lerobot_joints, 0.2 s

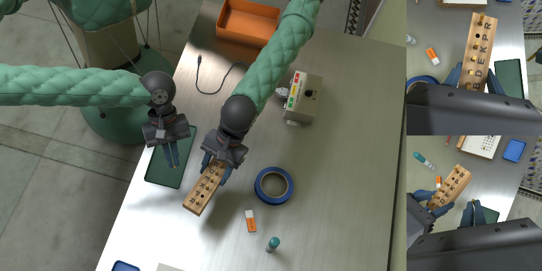R joints 119 38 -115 111 -105 74 -91, 823 -152 179, 52 -14 -84, -26 -97 0, 5. L joints 91 26 -85 89 91 -65 -2, 891 -68 123, 22 -44 -87, -90 -44 0, 52. Torso joints 532. Camera 1224 -324 1194, -37 25 -89, 52 85 1
{"right_j1.pos": 119.2, "right_j2.pos": 38.4, "right_j3.pos": -115.1, "right_j4.pos": 111.0, "right_j5.pos": -105.0, "right_j6.pos": 73.7, "right_j7.pos": -90.7, "right_grip.pos": 5, "left_j1.pos": 90.6, "left_j2.pos": 26.4, "left_j3.pos": -85.3, "left_j4.pos": 88.9, "left_j5.pos": 90.6, "left_j6.pos": -64.9, "left_j7.pos": -1.9, "left_grip.pos": 47, "t1.pos": 531.6}

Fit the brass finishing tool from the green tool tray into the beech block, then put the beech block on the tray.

{"right_j1.pos": 119.5, "right_j2.pos": 40.7, "right_j3.pos": -116.0, "right_j4.pos": 112.6, "right_j5.pos": -111.1, "right_j6.pos": 67.0, "right_j7.pos": -97.1, "right_grip.pos": 0, "left_j1.pos": 90.6, "left_j2.pos": 26.4, "left_j3.pos": -85.3, "left_j4.pos": 88.9, "left_j5.pos": 90.6, "left_j6.pos": -64.8, "left_j7.pos": -1.9, "left_grip.pos": 35, "t1.pos": 531.4}
